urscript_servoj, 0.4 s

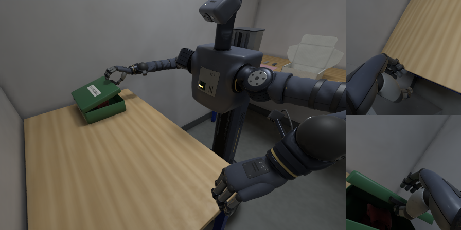R joints 123 126 -124 127 -156 8 -133, 451 -477 163, 80 -1 -60, 60 -1 80, 46, tips 15 16 124, 21 76 125, 4 77 125, -13 77 122, -27 79 110. L joints 43 101 -36 111 114 -60 -23, 429 421 162, 0 0 -100, -83 56 0, 36, tips 15 -21 124, 21 -72 125, 4 -72 125, -12 -73 122, -27 -75 109. Torso joints 581. Base. Camera 662 525 540, -45 -70 -56, -83 56 -2
servoj([2.1412, 2.2011, -2.1725, 2.2141, -2.7227, 0.1424, -2.3267]) # right
rq_move(134) # right
set_thumb([0.015, 0.016, 0.124]) # right
set_index([0.021, 0.076, 0.125]) # right
set_middle([0.004, 0.077, 0.125]) # right
set_ring([-0.013, 0.077, 0.122]) # right
set_little([-0.027, 0.079, 0.110]) # right
servoj([0.7582, 1.7586, -0.6278, 1.9393, 1.9845, -1.0441, -0.3952]) # left
rq_move(159) # left
set_thumb([0.015, -0.021, 0.124]) # left
set_index([0.021, -0.072, 0.125]) # left
set_middle([0.004, -0.072, 0.125]) # left
set_ring([-0.012, -0.073, 0.122]) # left
set_little([-0.027, -0.075, 0.109]) # left
set_torso([0.581])
set_base([0.000, 0.000, 0.0000])

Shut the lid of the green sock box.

servoj([2.2277, 2.2936, -2.3163, 2.1740, -2.5729, 0.0546, -2.6014]) # right
rq_move(141) # right
set_thumb([0.014, 0.018, 0.125]) # right
servoj([0.7575, 1.7589, -0.6290, 1.9388, 1.9849, -1.0429, -0.3964]) # left
set_thumb([0.014, -0.021, 0.124]) # left
set_middle([0.004, -0.073, 0.125]) # left
set_base([0.000, 0.000, 0.0003])
